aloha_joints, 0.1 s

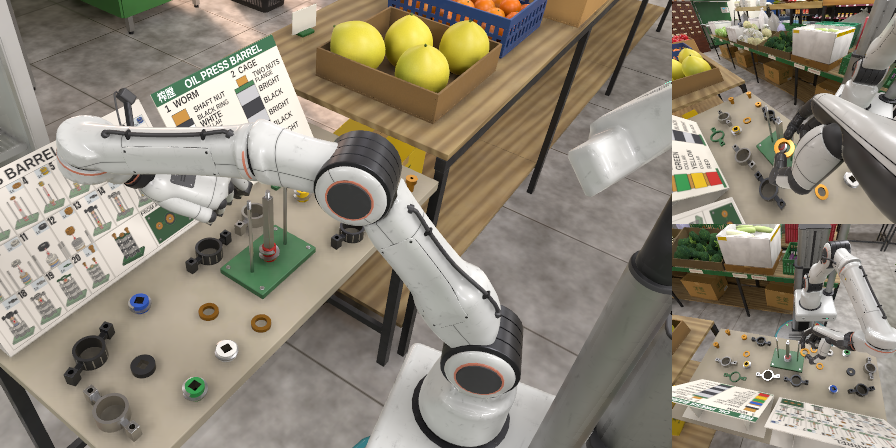R joints -9 32 71 -93 143 124, 613 -100 217, 19 -55 -81, -95 -31 -1, 17, tips 25 40 155, 25 92 156, 9 64 88, -15 61 79, -31 59 72. Torso joints 406. Base. Camera 73 635 959, 27 -69 -67, -91 -41 6
[-0.156, 0.566, 1.231, -1.616, 2.499, 2.171, 0.12, 0.025, 0.040, 0.155, 0.025, 0.092, 0.156, 0.009, 0.064, 0.088, -0.015, 0.061, 0.079, -0.031, 0.059, 0.072, 0.406, 0.000, 0.000, 0.000]

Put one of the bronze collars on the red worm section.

[-0.097, 0.477, 1.357, -1.588, 2.461, 2.219, 0.01, 0.026, 0.057, 0.148, 0.027, 0.076, 0.149, 0.009, 0.064, 0.089, -0.015, 0.062, 0.079, -0.030, 0.059, 0.072, 0.406, 0.000, 0.000, 0.000]
